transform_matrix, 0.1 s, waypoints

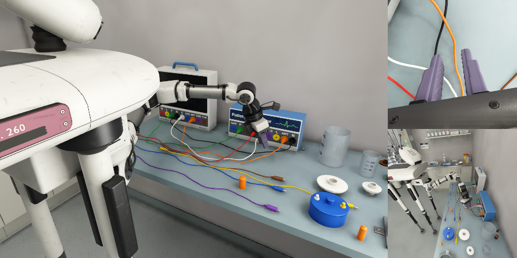R 756 -260 81, 28 -28 -92, -72 -69 -1, 24. Base. Camera -103 -472 535, 77 47 -42, 51 -86 -2
matrix: 0.631 -0.724 0.278 0.756 -0.667 -0.690 -0.282 -0.260 0.396 -0.008 -0.918 0.081; gripper: 0.024
base: 0.000 0.000 0.000

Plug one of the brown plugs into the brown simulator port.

matrix: 0.468 -0.859 0.208 0.725 -0.790 -0.512 -0.338 -0.284 0.397 -0.007 -0.918 0.081
base: 0.000 0.000 0.001
